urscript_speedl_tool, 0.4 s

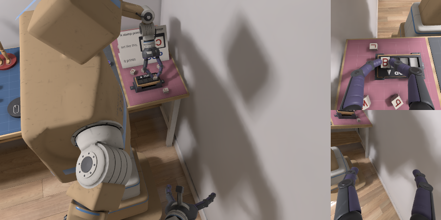R 133 831 232, 36 64 67, 93 -27 -24, 126, tips 0 -74 146, 0 74 147. L 5 1014 890, 19 80 -57, -95 0 -32, 15, tips 0 15 145, 0 -17 146. Base. Camera 1090, 5 83 55, 100 -6 0

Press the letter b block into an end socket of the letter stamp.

speedl(in_tool([0.000, 0.000, 0.000, 0.00, 0.00, 0.00]), a=5) # right
rq_move(0) # right
set_thumb([0.000, 0.000, 0.000]) # right
set_index([0.000, 0.000, 0.000]) # right
speedl(in_tool([-0.004, -0.001, 0.005, 0.00, 0.00, 0.00]), a=5) # left
rq_move(248) # left
set_thumb([0.000, 0.072, 0.039]) # left
set_index([0.000, -0.101, 0.058]) # left
set_base([0.000, 0.000, 0.000])
